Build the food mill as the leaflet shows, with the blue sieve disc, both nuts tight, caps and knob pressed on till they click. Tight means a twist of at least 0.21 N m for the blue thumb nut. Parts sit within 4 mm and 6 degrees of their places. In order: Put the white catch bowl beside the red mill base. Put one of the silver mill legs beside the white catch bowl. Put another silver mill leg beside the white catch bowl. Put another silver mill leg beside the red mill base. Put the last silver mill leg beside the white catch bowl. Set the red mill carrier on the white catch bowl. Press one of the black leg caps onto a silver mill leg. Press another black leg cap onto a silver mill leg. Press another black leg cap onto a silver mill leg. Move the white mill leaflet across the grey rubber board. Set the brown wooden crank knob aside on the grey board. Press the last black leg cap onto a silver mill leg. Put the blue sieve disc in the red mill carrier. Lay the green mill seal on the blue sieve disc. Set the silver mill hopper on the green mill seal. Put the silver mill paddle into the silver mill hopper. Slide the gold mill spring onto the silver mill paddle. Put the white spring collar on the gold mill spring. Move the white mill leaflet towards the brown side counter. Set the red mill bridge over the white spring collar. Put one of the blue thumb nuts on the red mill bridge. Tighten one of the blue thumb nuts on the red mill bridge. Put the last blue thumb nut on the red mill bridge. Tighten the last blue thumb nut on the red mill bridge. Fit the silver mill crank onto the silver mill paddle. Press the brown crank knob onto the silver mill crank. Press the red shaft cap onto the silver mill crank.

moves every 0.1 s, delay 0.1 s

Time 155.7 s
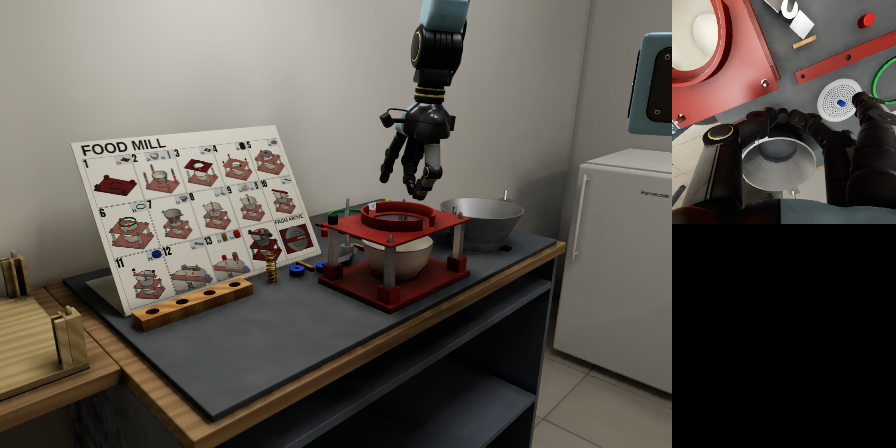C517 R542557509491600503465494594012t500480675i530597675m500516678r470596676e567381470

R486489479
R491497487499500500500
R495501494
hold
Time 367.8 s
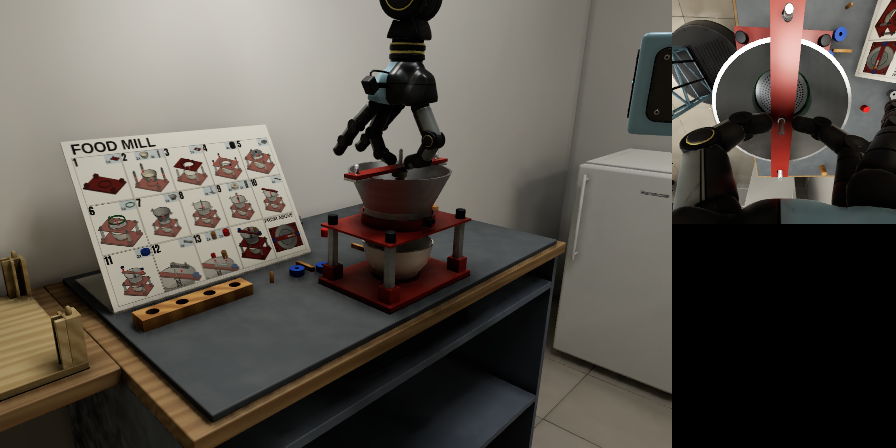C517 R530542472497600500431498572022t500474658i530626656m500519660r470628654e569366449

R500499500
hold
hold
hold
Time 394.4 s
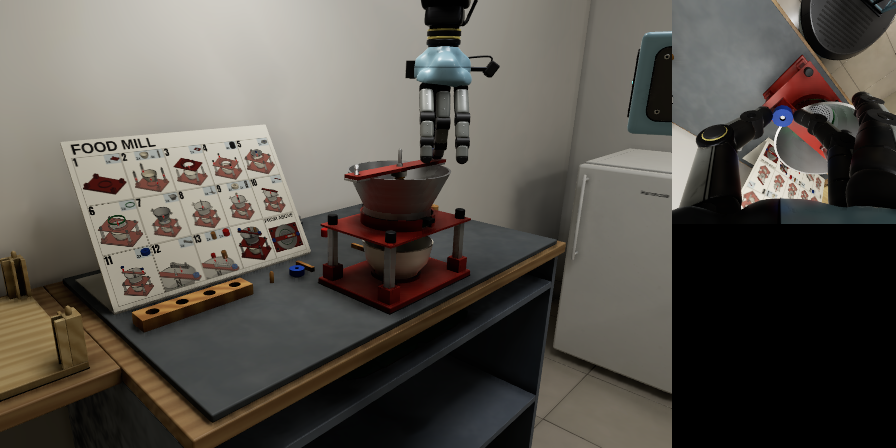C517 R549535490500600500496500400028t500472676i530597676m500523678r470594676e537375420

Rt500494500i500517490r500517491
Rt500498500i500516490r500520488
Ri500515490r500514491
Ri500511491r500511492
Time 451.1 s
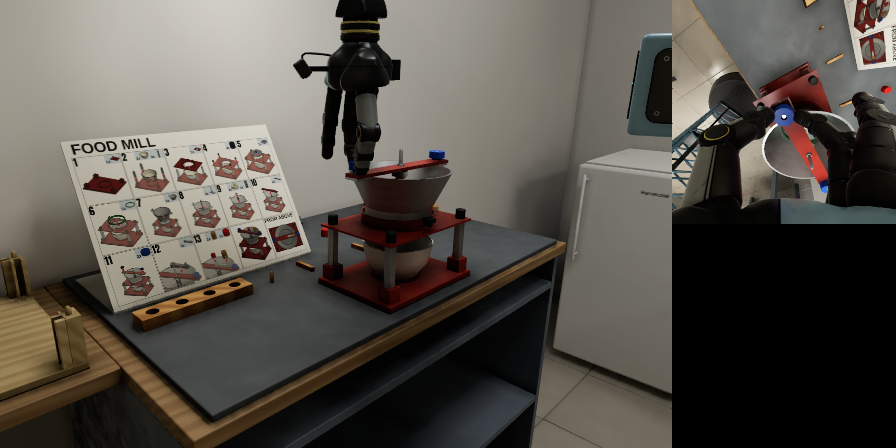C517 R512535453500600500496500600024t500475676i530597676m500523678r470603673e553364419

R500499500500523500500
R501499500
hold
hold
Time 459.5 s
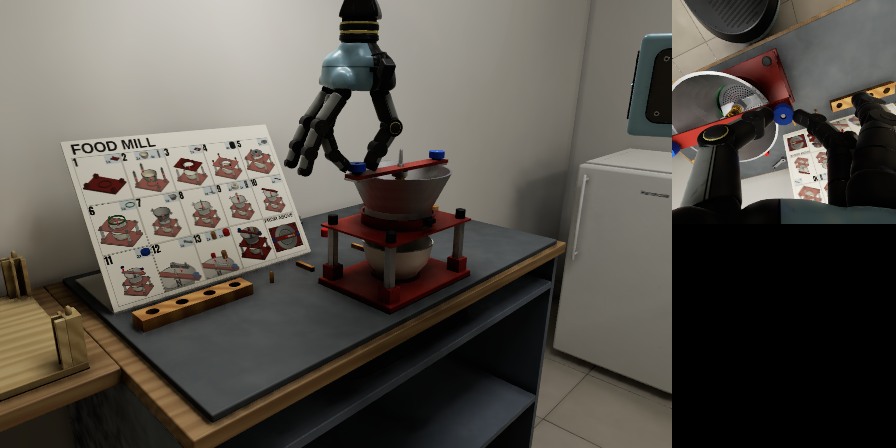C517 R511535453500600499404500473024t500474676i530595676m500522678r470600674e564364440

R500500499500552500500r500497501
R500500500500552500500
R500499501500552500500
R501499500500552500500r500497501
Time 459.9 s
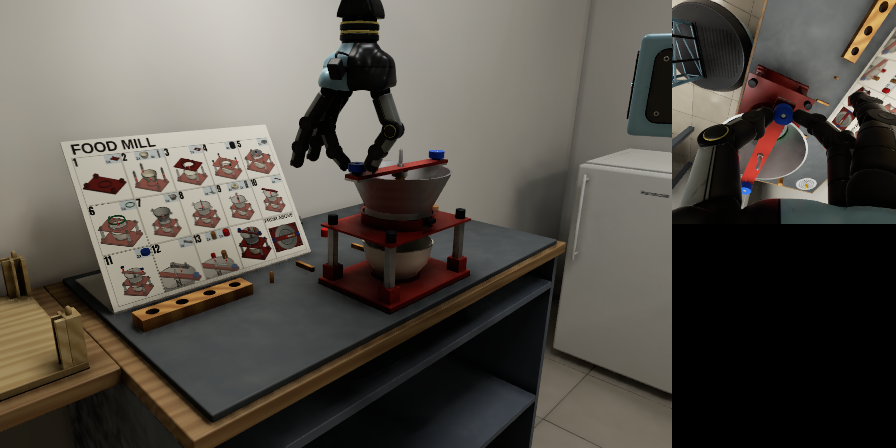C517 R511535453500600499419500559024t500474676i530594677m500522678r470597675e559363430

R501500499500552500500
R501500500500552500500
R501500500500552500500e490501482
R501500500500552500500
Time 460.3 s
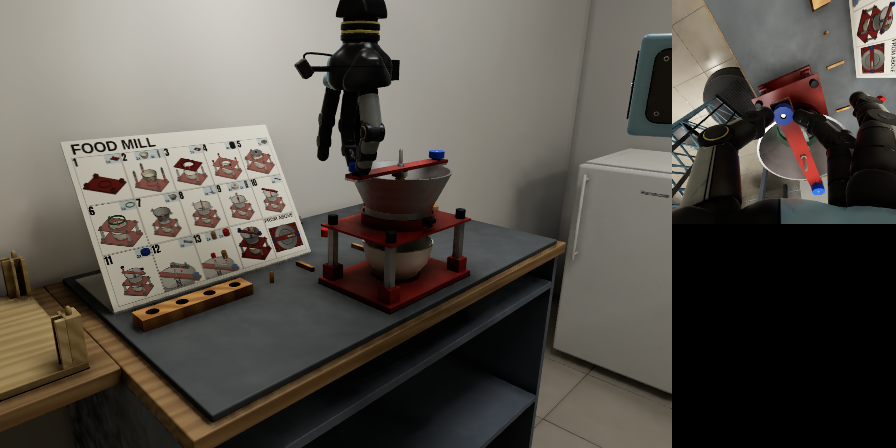C517 R512535453500600499476501597024t500474676i530594677m500522678r470595676e555363423

R500500500500544500500
R500499500501524500500
hold
hold
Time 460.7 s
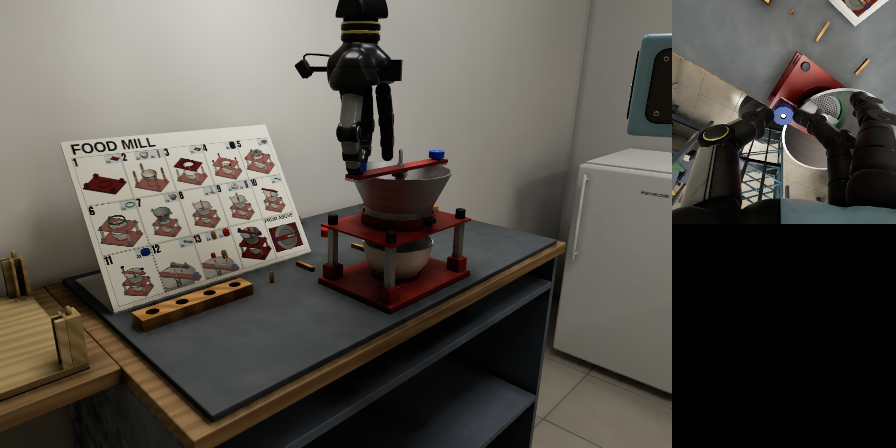C517 R512535453500600500527500596024t500474676i530594677m500522678r470594676e552364417

Rt500507498m500489497
Rt500503499m500495499
Rt500499500m500501500
hold
Rt500499500
Rt500499500m500501500
Rt500498500m500502500
Rt500494500i500507497m500507500r500507497
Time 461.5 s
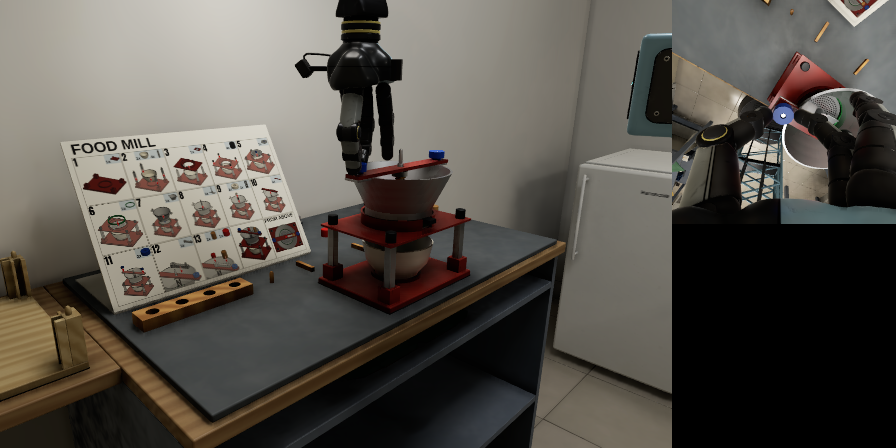C517 R512535453500600500526500596029t500472676i530594677m500524679r470594676e552364417

Rt500493500i500517491m500507500r500518490
Rt500495500i500519489r500520489
Rt500498500i500516490r500518488
Ri500514490r500514490
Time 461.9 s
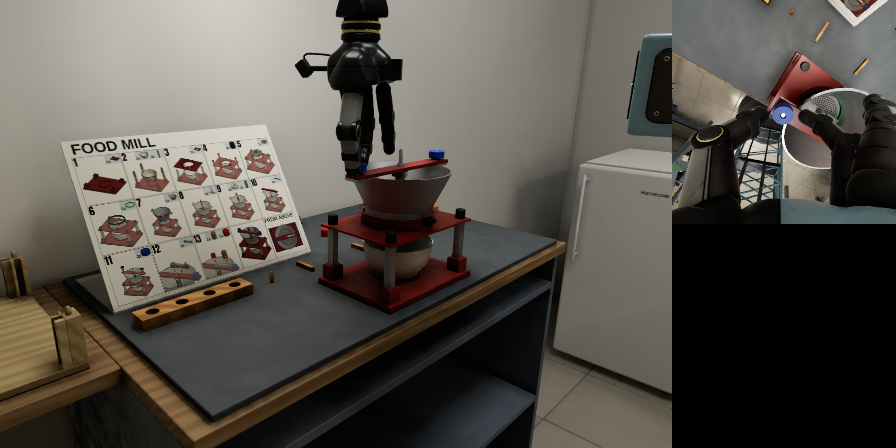C517 R512535453500600500526500596042t500466676i530613667m500531679r470614665e552364417

Ri500511491r500509492
Rr500506495
Ri500504497r500503497
Ri500505496
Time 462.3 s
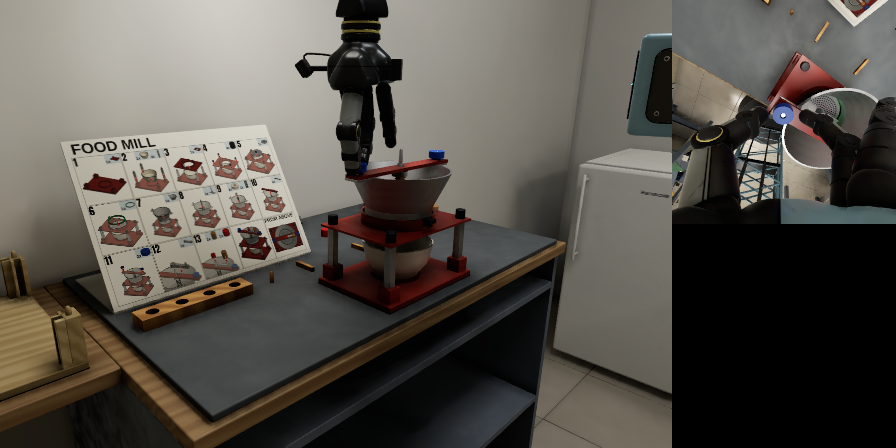C517 R512535453500600500526500596042t500466676i530620661m500531679r470623658e552364417

Ri500504496
hold
Ri500501499
Ri500504496
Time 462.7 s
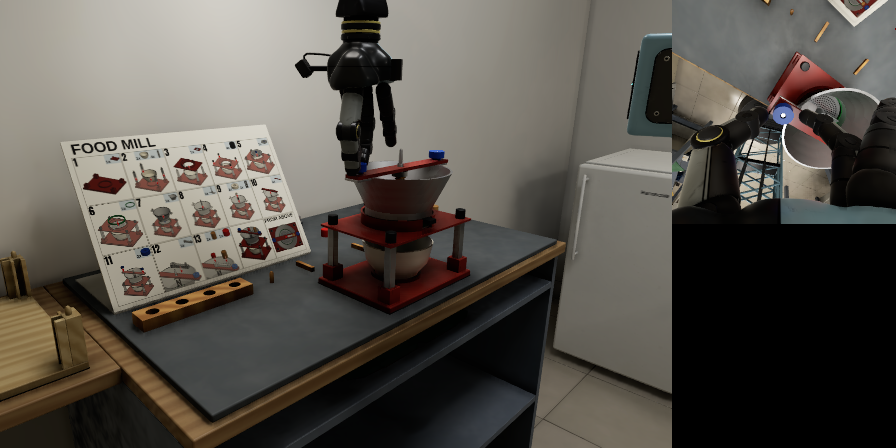C517 R512535453500600500526500596042t500466676i530622659m500531679r470624657e552364417

hold
Rt500501500i500503497m500499500
R499500500t500502500i500504497
R498500499500499500500
R499499499500481500500t500501500i500502498
R500499499500458500500
R501499501500446500500
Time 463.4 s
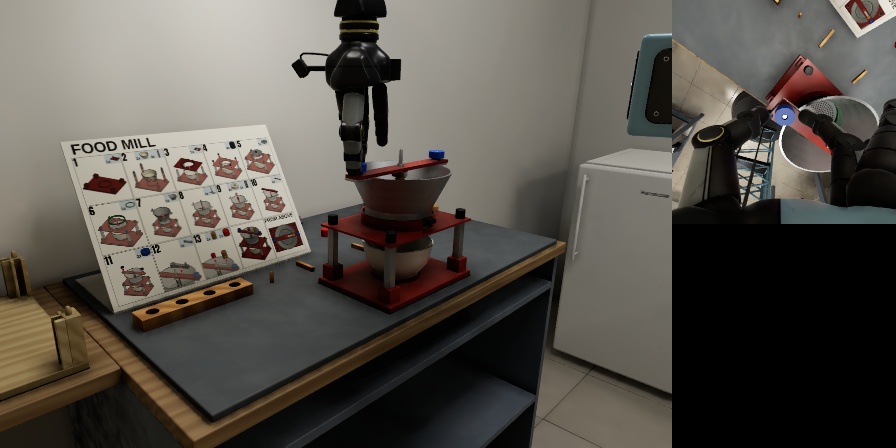C517 R511535453500600500496500600039t500468676i530625657m500530679r470624657e554363420

R500500501500443499500
R500500500500443499500
R500500499500443500500
R501500500499443500500
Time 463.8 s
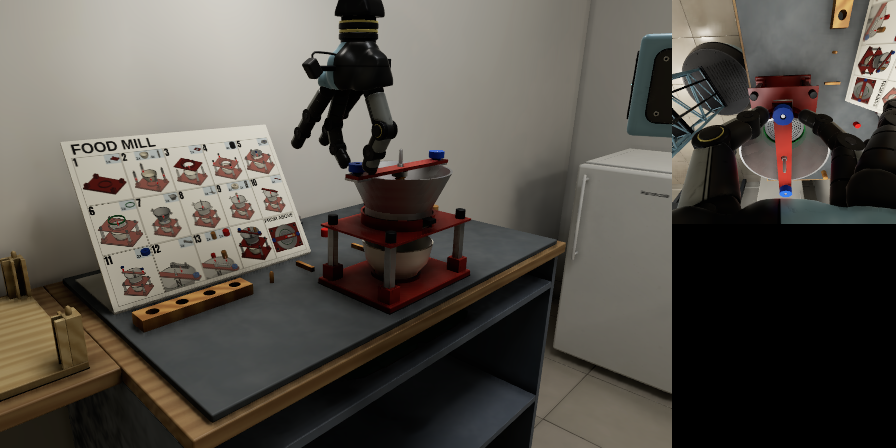C517 R511535453500600500421500561039t500468676i530625657m500530679r470624657e558363428

R501500500499444499500
R500500500500444500500
R499500500500444500500
R500500500500444500500
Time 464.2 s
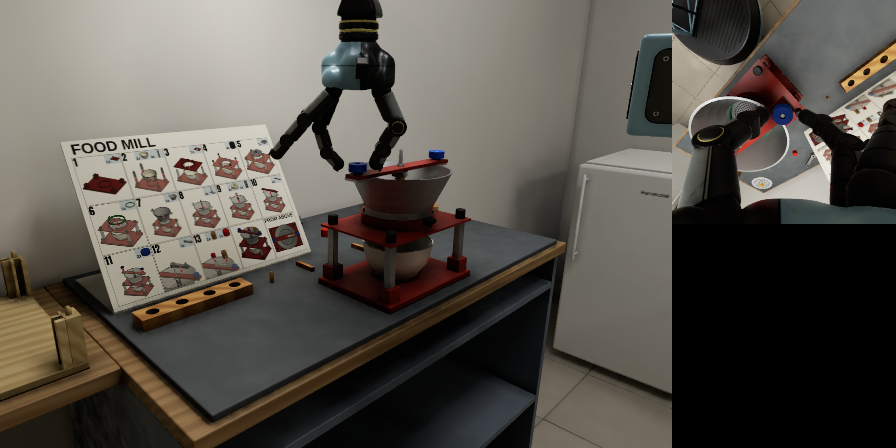C517 R511535453500600500402500479039t500468676i530625657m500530679r470624657e563364438

R500500501500446500500
R501500500500463500500
R500500500500485500500
hold
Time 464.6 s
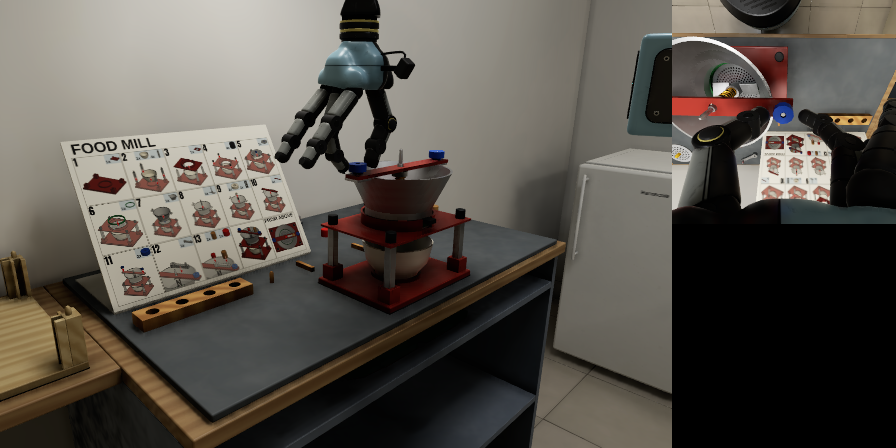C517 R511535453500600500428500431039t500468676i530625657m500530679r470624657e567365444

hold
R501500500500478500500
R501500500500455500500
R501500500500447500500
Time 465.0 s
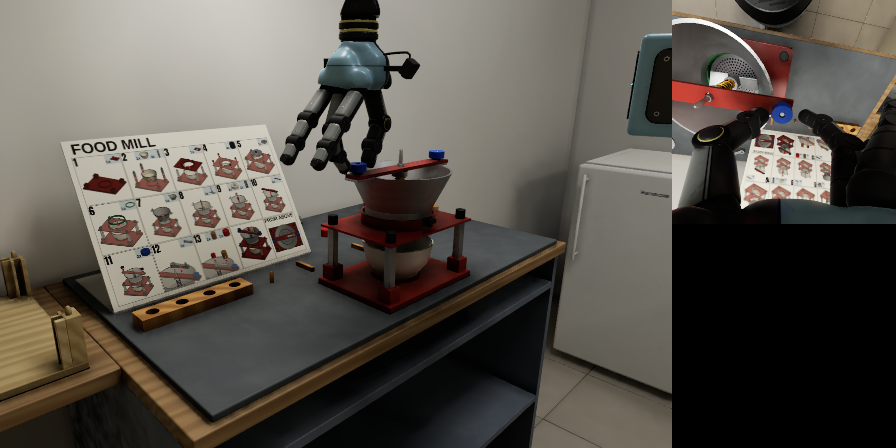C517 R511535453500600500455500411039t500468676i530625657m500530679r470624657e569366448

R500500500500448500500
R500500499500448500500
R500501500500448500500
R500500501500449500500e515512528
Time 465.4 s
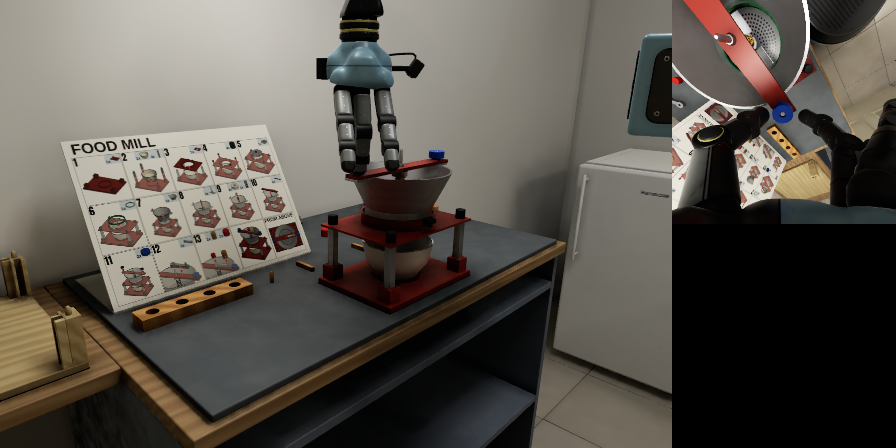C517 R511535453500600500523500403039t500468676i530625657m500530679r470624657e573368455

R500500500500451500500
R500500500500451500500
R500502499500452500500
R500502500500453500500
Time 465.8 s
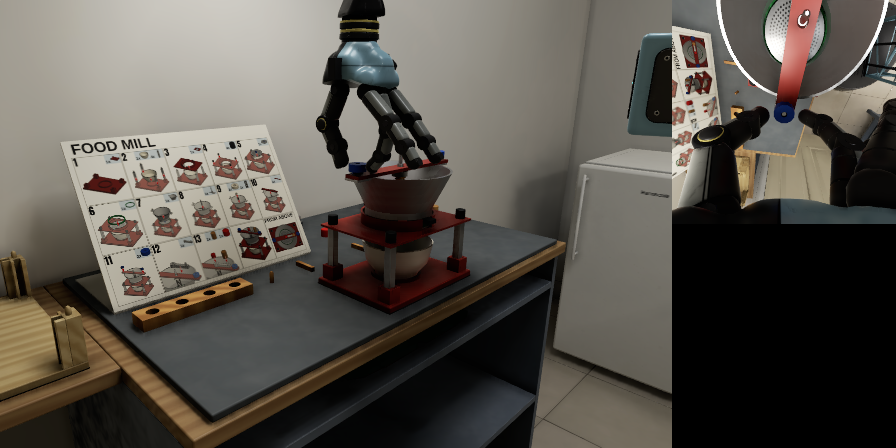C517 R511535453500600500588500453039t500468676i530625657m500530679r470624657e580374470

R500502500500454500500
R500501500500454500500
R500500500500462500500
R500500500500480500500
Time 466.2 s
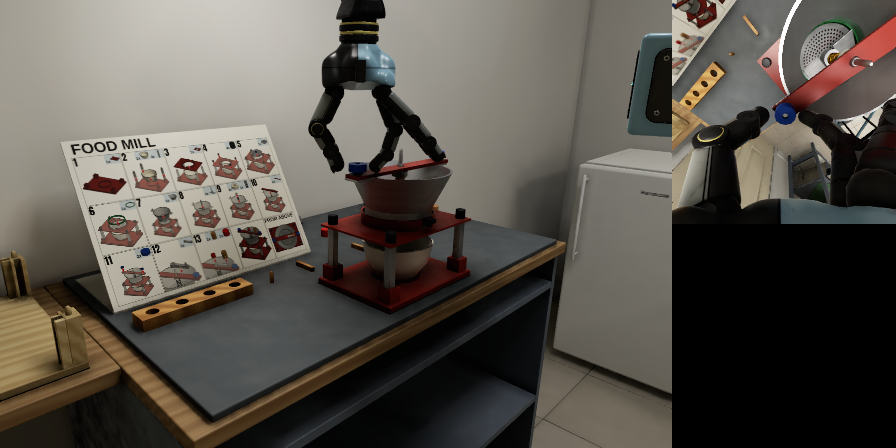C517 R511535453500600500599500517039t500468676i530625657m500530679r470624657e584380479

hold
hold
hold
R501499501t500503500m500496500
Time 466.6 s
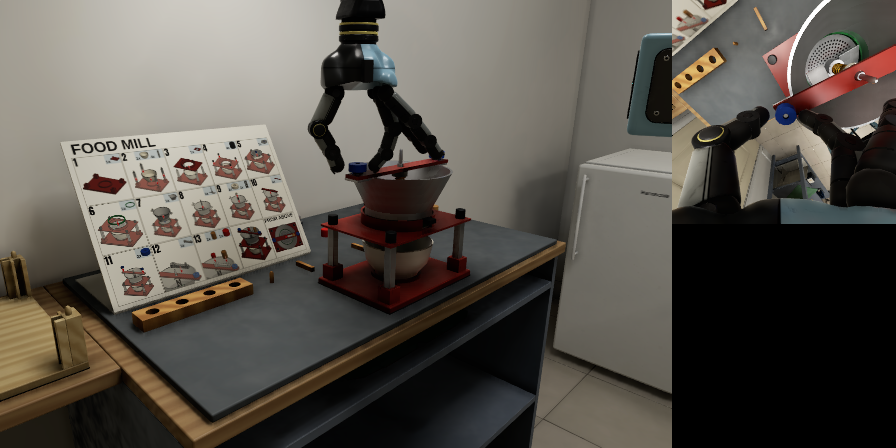C517 R511536453500600500598500522039t500468676i530625657m500530679r470624657e585381479

R501498502t500505500m500494500
R501498502t500505500m500494500
Rt500505500m500494500
Rt500505500m500494500
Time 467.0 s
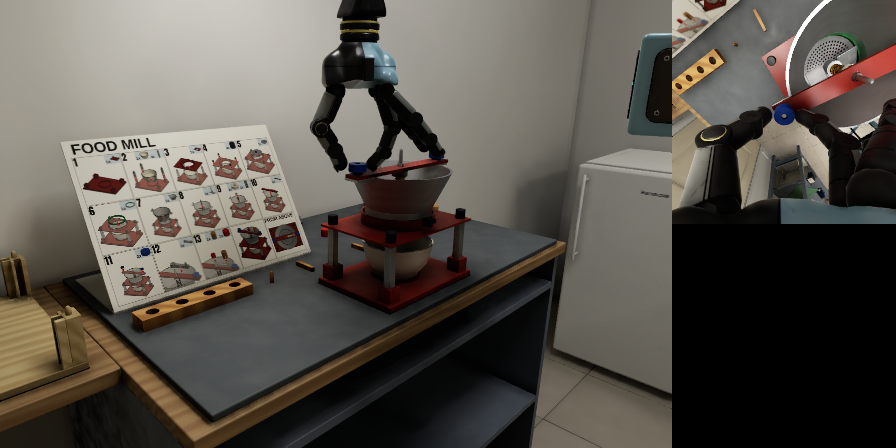C517 R511535454500600500598500522030t500472676i530625657m500525679r470624657e585381479

R500500500500504500500t500505500m500498499
R500500499500520500500t500501500m500496499
R500500499500538500500t500504499i500497503m500491497r500497503
R500500499500546500500t500507497i500493506m500486495r500494505
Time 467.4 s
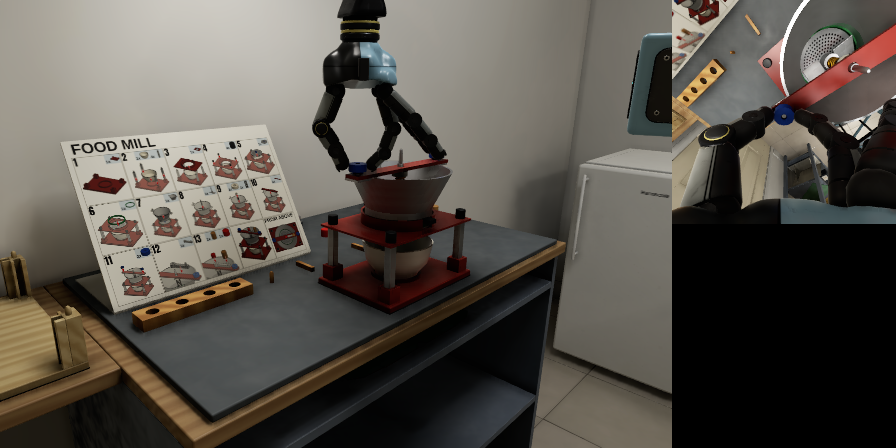C517 R512535453500600500600500492026t500474676i530624657m500524679r470624657e583378475

R500500499500547500500t500508497i500493506m500484495r500493506
R500500499500548500500t500509497i500492506r500492506
R500500499500548500500i500492506m500485495r500492506e489489480
R500500499500548500500i500492506r500492506
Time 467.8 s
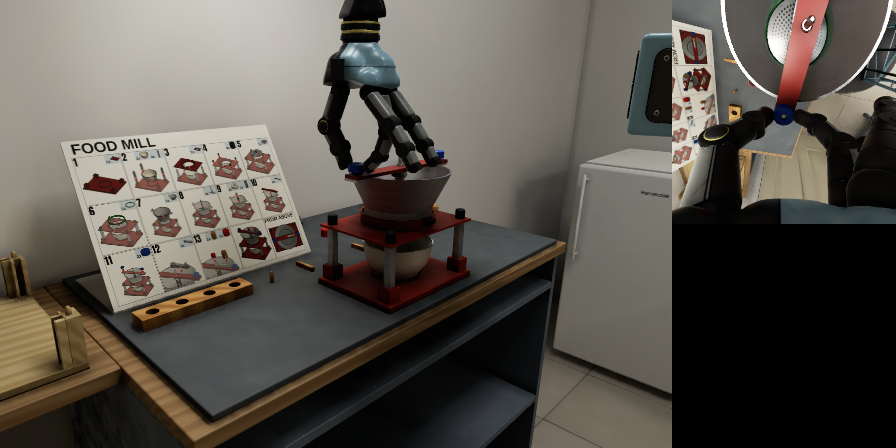C517 R512535453500600500569500428024t500475676i530615665m500522678r470615665e578372465

R500500499500549500500i500492505r500492505
R500500499500550500500i500492505r500492505
R499499499500551500500i500492505r500492505
R500500500499552500500i500492505r500492505
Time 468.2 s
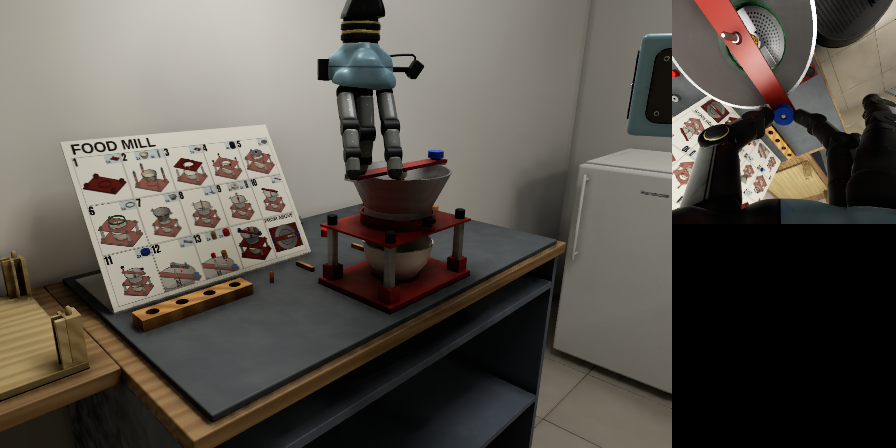C517 R512535453500600500500500400024t500475676i530605671m500522678r470606671e572368455

R499500500500552500500r500492504
R499499500500552500500
R499499499500552500500r500495502
R500500500500553500500
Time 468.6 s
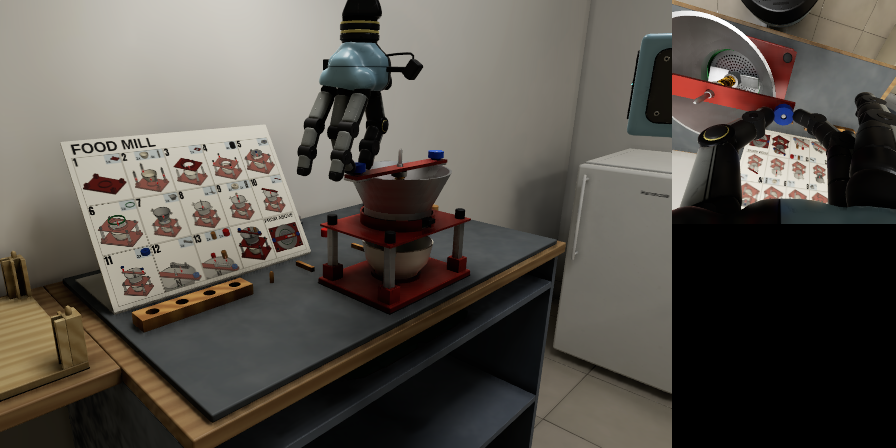C517 R511535453500600500428500430024t500475676i530600675m500522678r470597675e567365445

R500500500500553500500
R500499500500552500500
R500500500500552500500
R500500500500552500500
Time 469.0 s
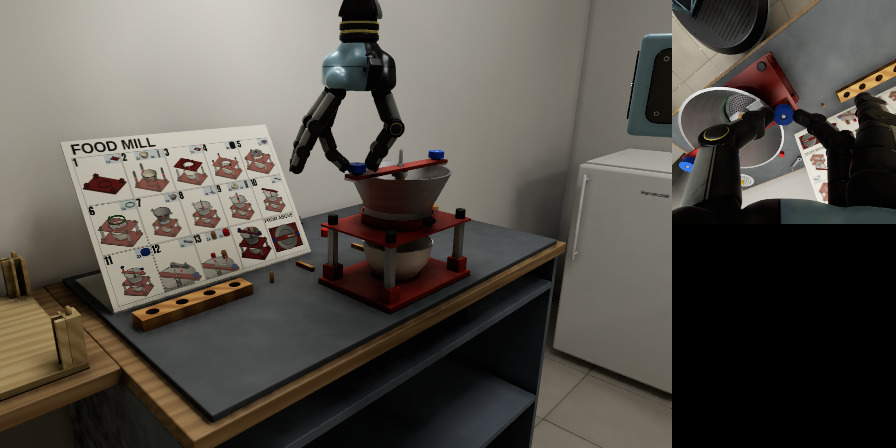C517 R511535453500600500400500493024t500475676i530600675m500522678r470596676e563364438

R500499500500552500500
R501499501500552500500
R501500501500552501500
R501500500500552501500
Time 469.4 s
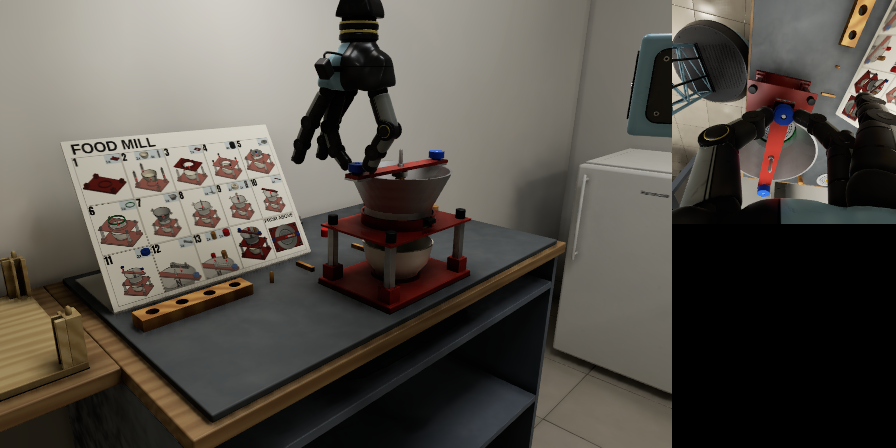C517 R511535453500600500432500574024t500475676i530600675m500522678r470596676e558363428

R501500500500552500500
R501500501500553500500
R500500501500553500500
R501499501500544500500
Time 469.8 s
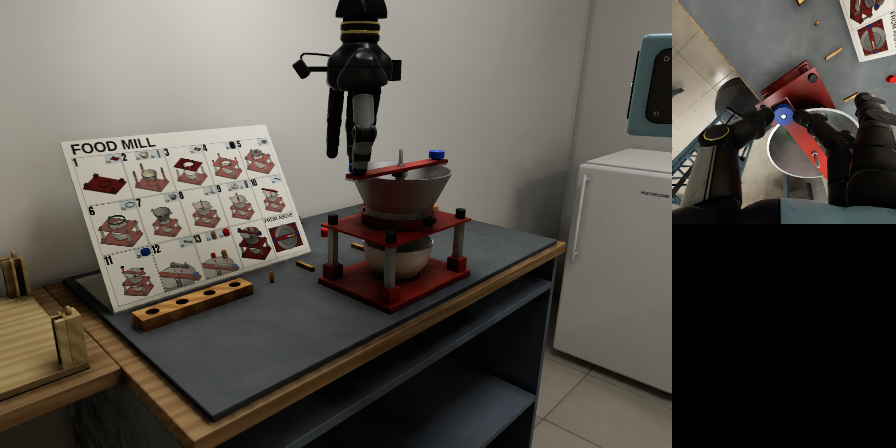C517 R511535453500600499506501600024t500475676i530600675m500522678r470596676e553364420

R500499500501523500500
R500500500
R500500500500500500500
hold
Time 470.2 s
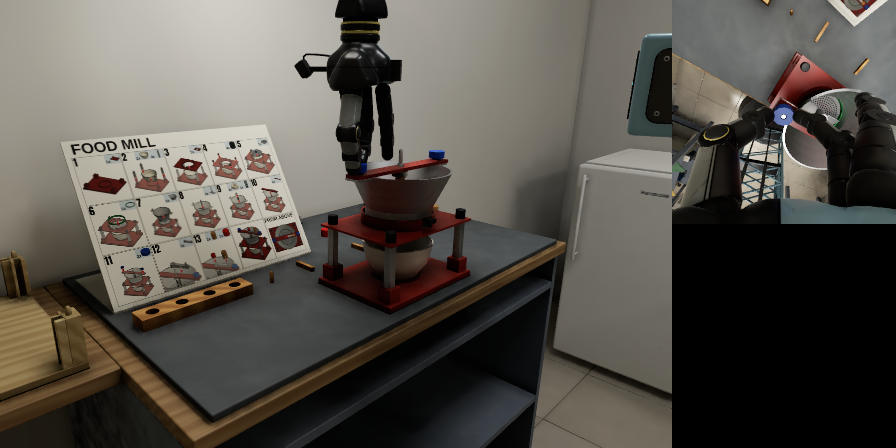C517 R511535453500600500527500596024t500475676i530600675m500522678r470596676e552364417

hold
Rt500506498m500491497
Rt500501500m500498500
Rt500499500m500501500
hold
Rt500499500m500501500
Rt500499500
Rt500496500m500504500
Rt500492499i500511493m500507499r500513493
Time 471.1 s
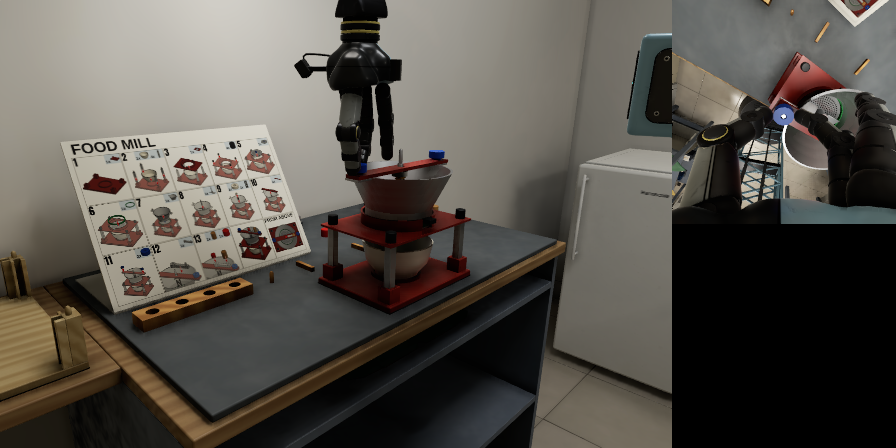C517 R511535453500600500527500596030t500472676i530600675m500525679r470596676e552364417

Ri500518488r500520489
Rt500497500i500519487r500520488
Ri500514489r500515489
Ri500509493r500509492
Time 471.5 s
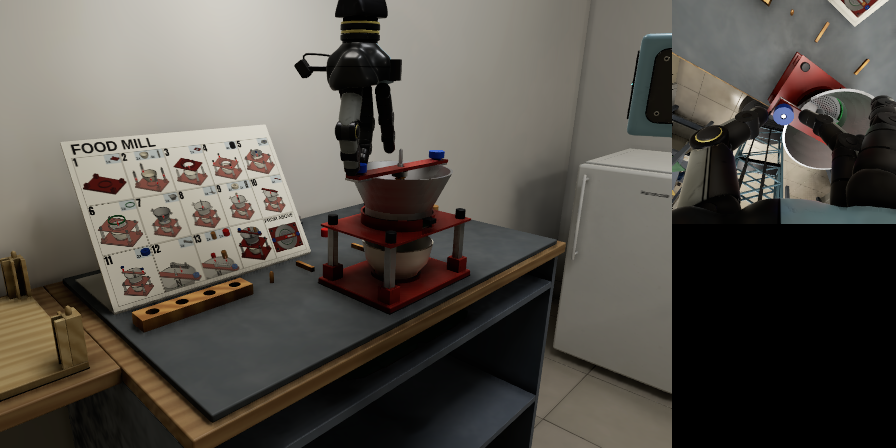C517 R511535453500600500527500596041t500466676i530619662m500531678r470617664e552364417

Rr500507494
Ri500503497
Rr500503498
Ri500501499
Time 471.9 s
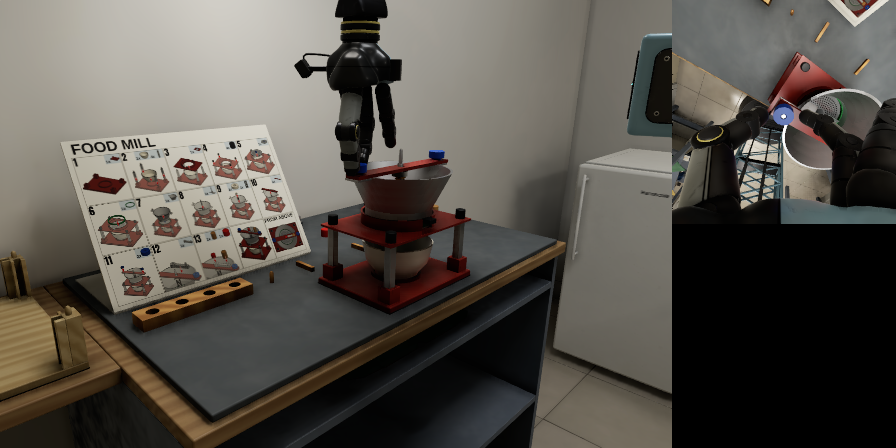C517 R511535453500600500527500596041t500467676i530621660m500531678r470624657e552364417

Ri500503497
Ri500503497
Ri500505496
Ri500503497
hold
R500499500500491500500t500501500i500503497m500499500
R500499500500469500500t500504499i500503497m500494499r500499501
